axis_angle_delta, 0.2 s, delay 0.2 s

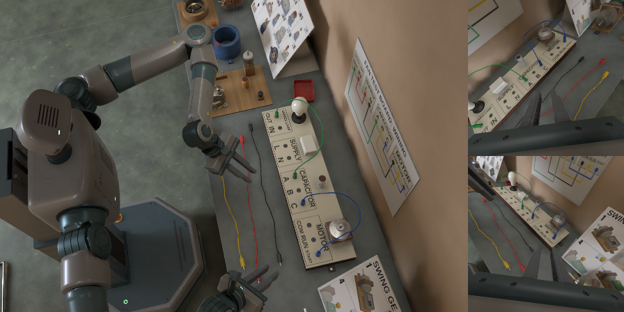R 540 -375 198, 64 40 -65, 62 -77 14, 24. L 554 -41 164, 51 -29 -81, -63 -77 -13, 25. Base. Camera 483 -669 1555, 2 45 -89, 98 -21 -8

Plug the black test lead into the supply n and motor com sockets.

right position: 0.4 0.7 1.7; rotation: -0.77 0.50 0.39 8.0; gripper: 2.6
left position: 0.4 2.2 -0.8; rotation: 0.77 0.41 -0.49 7.0
base: 0.0 0.0 0.0
